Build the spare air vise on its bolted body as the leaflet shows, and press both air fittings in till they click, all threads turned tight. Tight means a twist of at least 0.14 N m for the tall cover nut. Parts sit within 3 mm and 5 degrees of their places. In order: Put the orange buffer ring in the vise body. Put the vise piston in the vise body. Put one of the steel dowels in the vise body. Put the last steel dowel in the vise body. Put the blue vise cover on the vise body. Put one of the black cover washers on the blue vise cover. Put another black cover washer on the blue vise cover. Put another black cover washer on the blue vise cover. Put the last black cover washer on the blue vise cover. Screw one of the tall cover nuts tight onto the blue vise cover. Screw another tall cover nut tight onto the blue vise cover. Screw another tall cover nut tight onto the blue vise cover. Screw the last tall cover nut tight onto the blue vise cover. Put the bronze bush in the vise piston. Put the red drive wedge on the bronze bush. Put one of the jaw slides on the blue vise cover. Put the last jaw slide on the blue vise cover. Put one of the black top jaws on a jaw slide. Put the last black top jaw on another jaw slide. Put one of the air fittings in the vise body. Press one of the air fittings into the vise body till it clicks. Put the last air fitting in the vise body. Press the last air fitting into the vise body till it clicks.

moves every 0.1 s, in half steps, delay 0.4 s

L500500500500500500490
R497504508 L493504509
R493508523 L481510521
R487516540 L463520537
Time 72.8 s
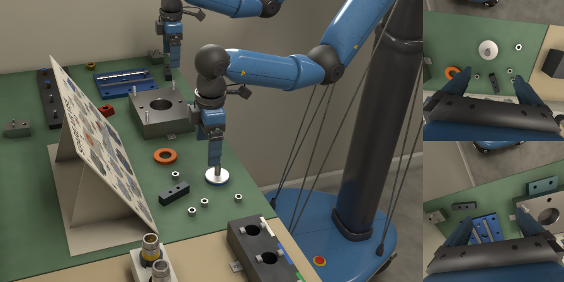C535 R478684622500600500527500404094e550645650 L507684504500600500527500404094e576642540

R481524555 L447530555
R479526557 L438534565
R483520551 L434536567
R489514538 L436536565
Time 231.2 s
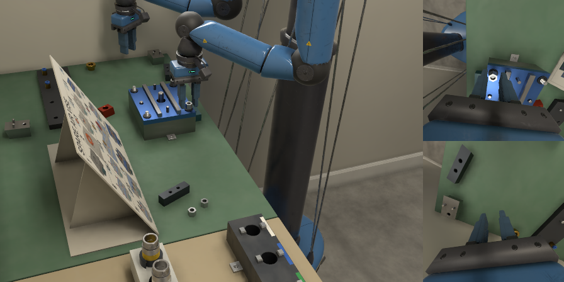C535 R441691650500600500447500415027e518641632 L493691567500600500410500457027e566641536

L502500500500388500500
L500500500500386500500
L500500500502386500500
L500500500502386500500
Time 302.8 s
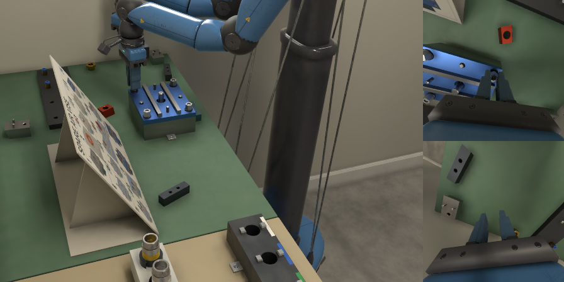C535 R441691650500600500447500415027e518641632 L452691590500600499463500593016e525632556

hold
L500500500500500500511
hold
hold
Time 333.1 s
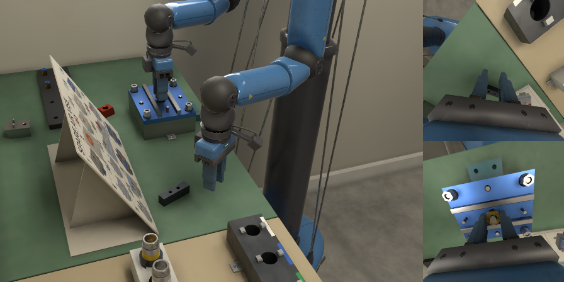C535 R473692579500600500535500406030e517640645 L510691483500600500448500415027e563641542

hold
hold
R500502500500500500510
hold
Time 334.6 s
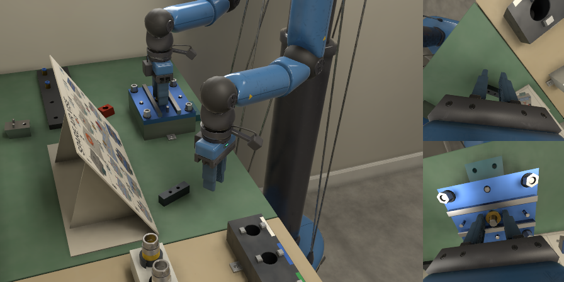C535 R473694579500600500535500406040e517640645 L510691483500600500448500415027e563641542

R425486510502558500500
R417508511502564500500
R415518511500566500500
R415526511500566502500
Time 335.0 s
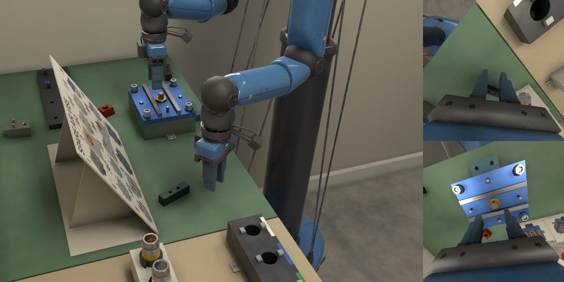C535 R468680579500600499522499402054e515641642 L510691483500600500448500415027e563641542

R417534511500564502500
R425546510500558502500
R435556509500552502500
R454560506500536502500
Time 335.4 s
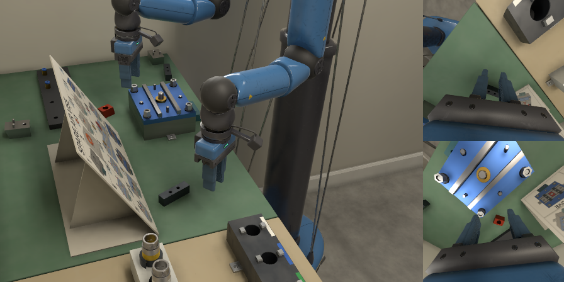C535 R449682582501600500473500404060e509641634 L510691483500600500448500415027e563641542

R474558503500518500500
R490544501500508500500
R498528500
R502514500
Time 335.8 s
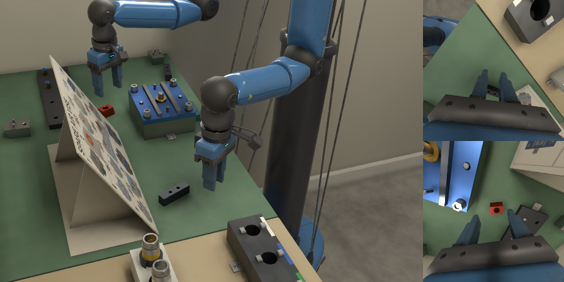C535 R434693584500600500436500423060e501641628 L510691483500600500448500415027e563641542

hold
hold
hold
hold
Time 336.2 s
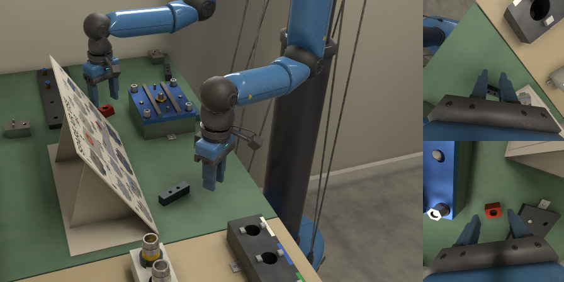C535 R431702584501600500431500427060e499640627 L510691483500600500448500415027e563641542

R500510500
R500520500
R500526500
R500528500
R498522500
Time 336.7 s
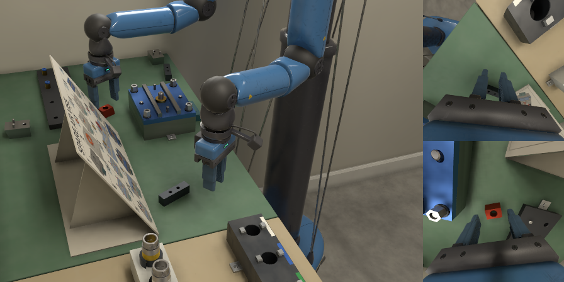C535 R432702584500600500432500427060e499640627 L510691483500600500448500415027e563641542

R500514500
hold
hold
R500498500500498502466
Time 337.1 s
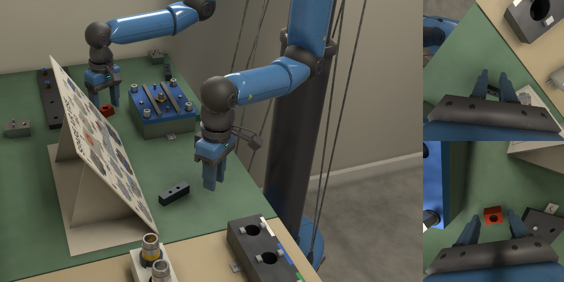C535 R432708584500600500432500427060e498640627 L510691483500600500448500415027e563641542

hold
R500500500500500500500
hold
hold
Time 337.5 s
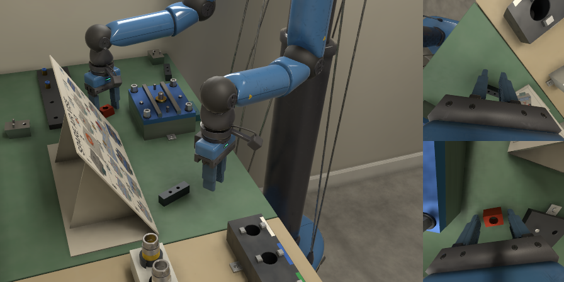C535 R432709584500600500432500427060e498640627 L510691483500600500448500415027e563641542

hold
hold
hold
R502480500
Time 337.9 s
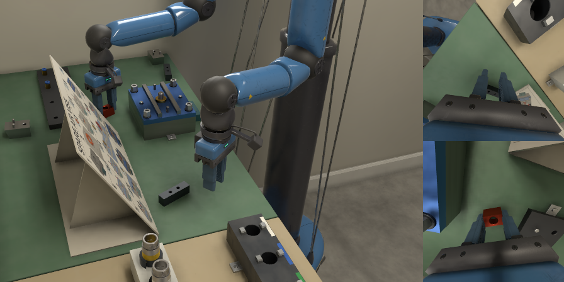C535 R432709584500600500432500427038e498640627 L510691483500600500448500415027e563641542

R506458499500502500500
R520434497500506500500
R536418495500512500500
R550416493500516500500
R562422494500518498500
R567426491500522498500
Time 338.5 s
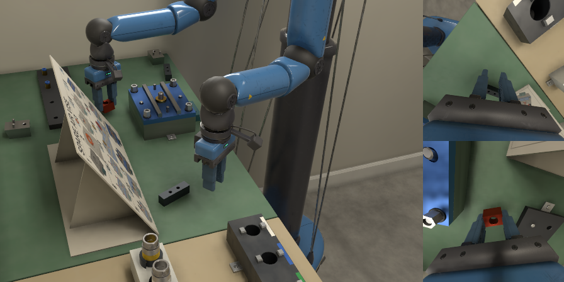C535 R432703584500600500431500428038e499640628 L510691483500600500448500415027e563641542

R573430490500524498500
R579442490498526500500
R585458489494526503500
R589484488498528500500
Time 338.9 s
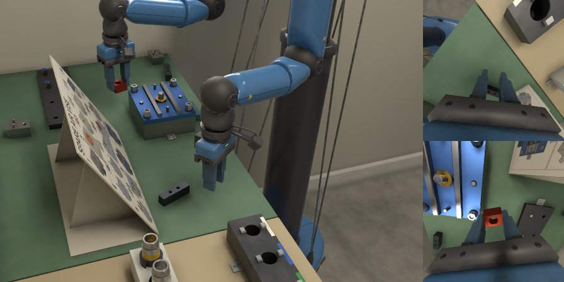C535 R444685583499600500423499437038e505641631 L510691483500600500448500415027e563641542

R584512491503526496500
R558536494503518496500
R530548496502510498500
R512540496500504498500
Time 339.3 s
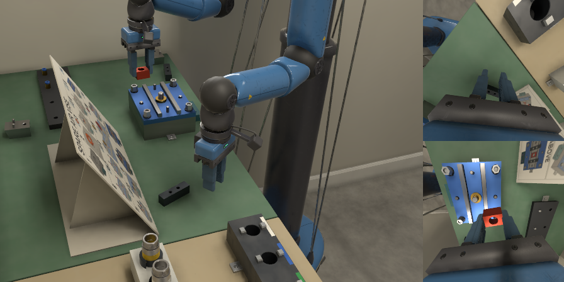C535 R462674580497600498412497453038e512641637 L510691483500600500448500415027e563641542

R504526499
R502512500
hold
hold
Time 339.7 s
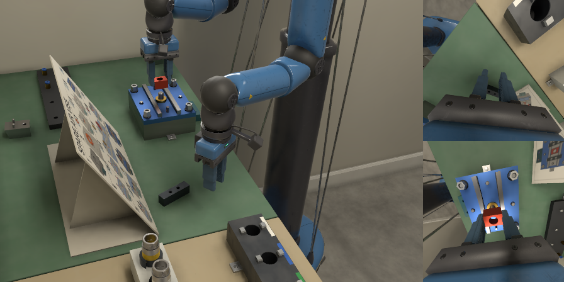C535 R473682579500600501407500464038e516640644 L510691483500600500448500415027e563641542

hold
hold
R500500500
R500502502500502500500
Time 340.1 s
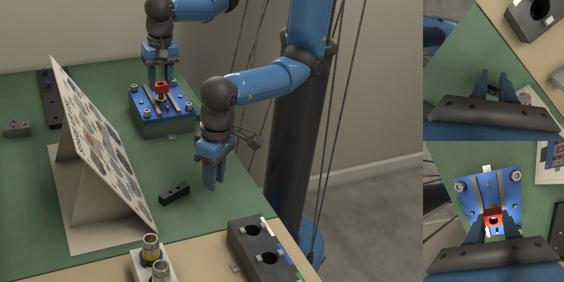C535 R473684579500600500407500464038e516640644 L510691483500600500448500415027e563641542

R500506502
R500508502
R500508500
R500510500
R500510500
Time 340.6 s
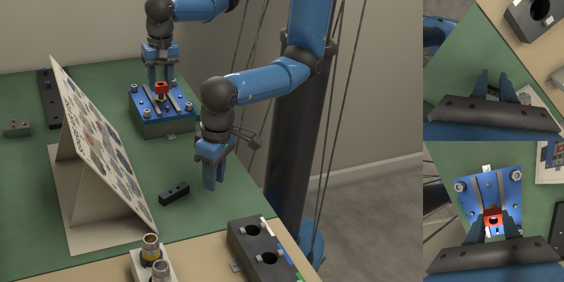C535 R473685579500600500406500465038e516640645 L510691483500600500448500415027e563641542

R502508500
R500508500
R500510500
R500510502
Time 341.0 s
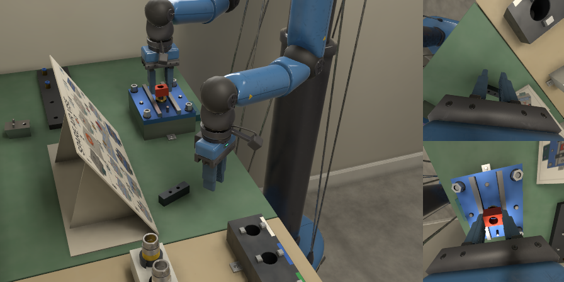C535 R473687579500600500406500465038e516640645 L510691483500600500448500415027e563641542

R502508502
R500508500
hold
hold
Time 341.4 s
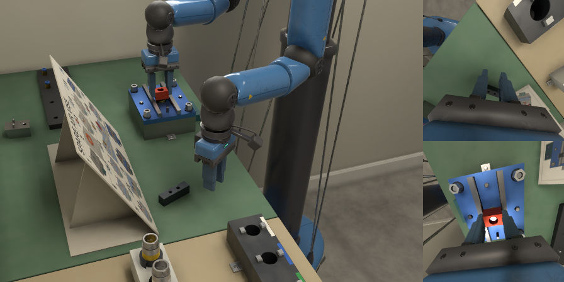C535 R473690579500600500406500465038e517640645 L510691483500600500448500415027e563641542

R500502500500500500510
R500502500500500500508
hold
R500500500
hold
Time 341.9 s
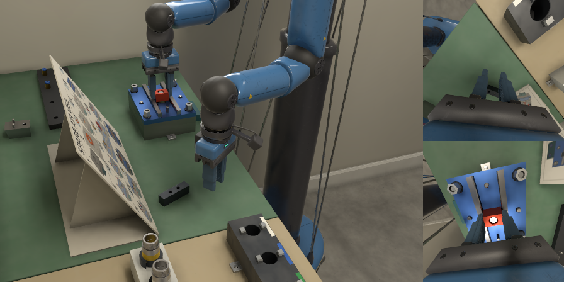C535 R473691579500600500406500465038e517640645 L510691483500600500448500415027e563641542

hold
hold
hold
hold
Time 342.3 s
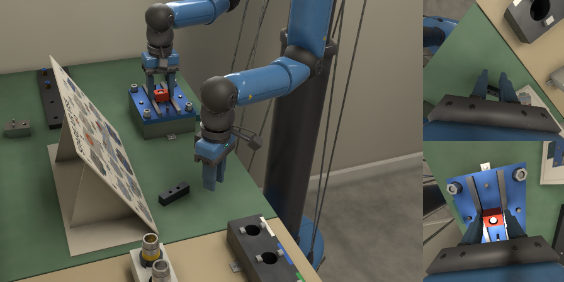C535 R473691579500600500406500465048e517640645 L510691483500600500448500415027e563641542

hold
R500478500
R496458501500496500517
R473460497506476503500
R451470496511456507500
R435486495513444508500
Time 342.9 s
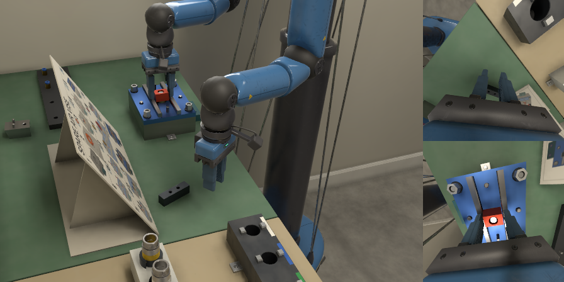C535 R473691579500600500406500465046e517640645 L510691483500600500448500415027e563641542

R429500493515440510500
R427506494514438514500
R427506494510438515500
R428504491508436517500
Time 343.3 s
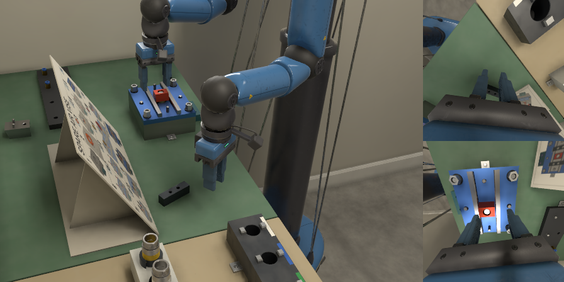C535 R467683579497600504414499449063e514641641 L510691483500600500448500415027e563641542

R428504491506436517500
R428504489504438518500
R425504486503438520500
R421504482501438520500
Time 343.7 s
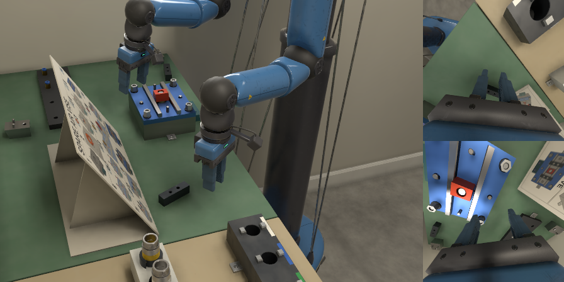C535 R451684577485598509447500415063e509641633 L510691483500600500448500415027e563641542

R415506479500442518500
R408506474498456512500
R403508468497474508500
R400508463499488504500
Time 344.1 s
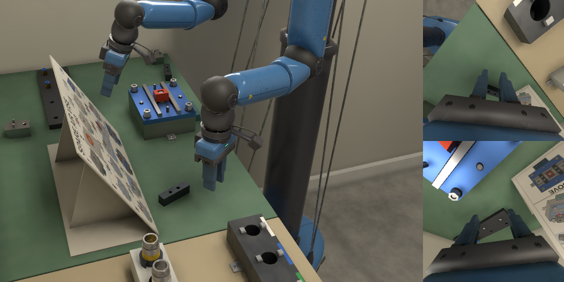C535 R435685575469595502493500400063e507641632 L510691483500600500448500415027e563641542

R402508461498496502500
R402508461
R404508462
R406508464
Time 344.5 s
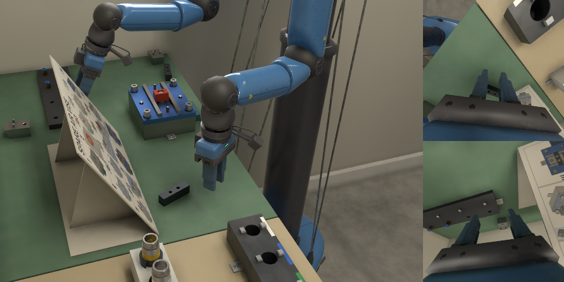C535 R415686569461592490526500403063e499640626 L510691483500600500448500415027e563641542

R413508467
R428512471
R445518477
R470522488
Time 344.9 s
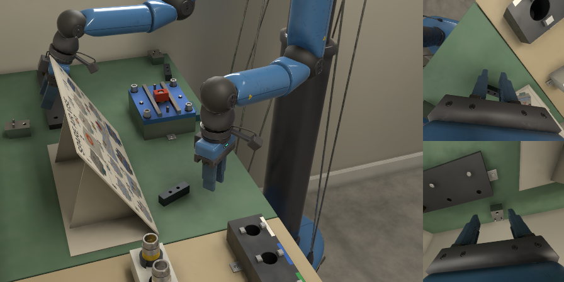C535 R393689561461591489528500404063e481634614 L510691483500600500448500415027e563641542

R491520495
R502512498
R502502500
hold
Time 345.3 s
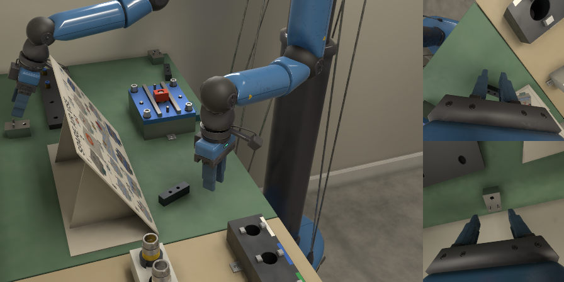C535 R376692555461591489528500404063e465624605 L510691483500600500448500415027e563641542

R500500500
hold
hold
hold
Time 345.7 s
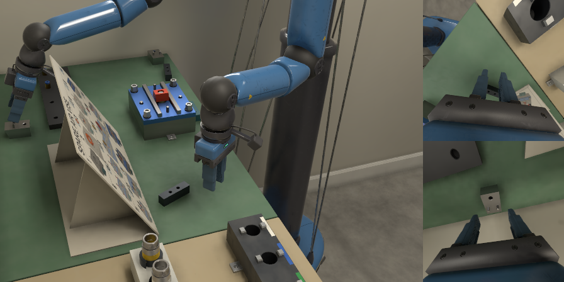C535 R375695554461591489528500404063e463622604 L510691483500600500448500415027e563641542

hold
R500514500
R500530500
R500538498500498500500
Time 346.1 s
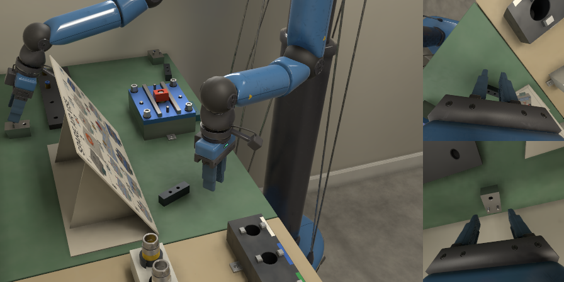C535 R375695554461591488528500404063e463623604 L510691483500600500448500415027e563641542

R500540498
R500532500
R502524500
hold
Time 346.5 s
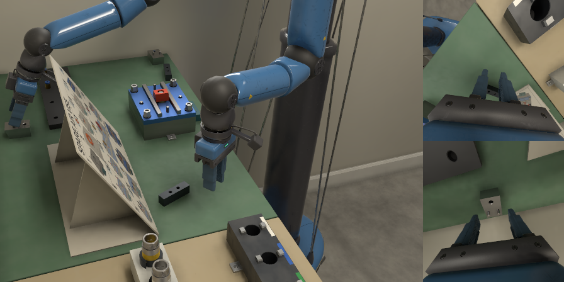C535 R375699554461591488528500404063e462621603 L510691483500600500448500415027e563641542

hold
hold
R500500500500500500466
hold
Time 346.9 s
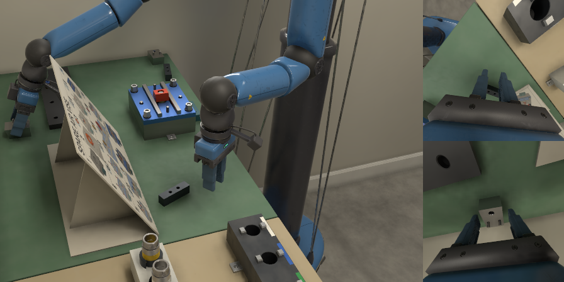C535 R375706554461591488529500404063e458618601 L510691483500600500448500415027e563641542

R500500500
hold
hold
hold
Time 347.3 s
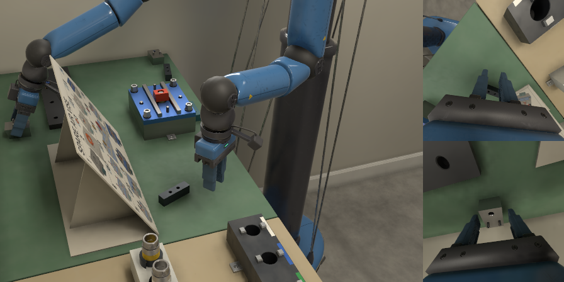C535 R375706554461591488529500404063e458618601 L510691483500600500448500415027e563641542

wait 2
R504480501500498500500
R511462505500494500500
R528454510500484502500
R549452518500474502500
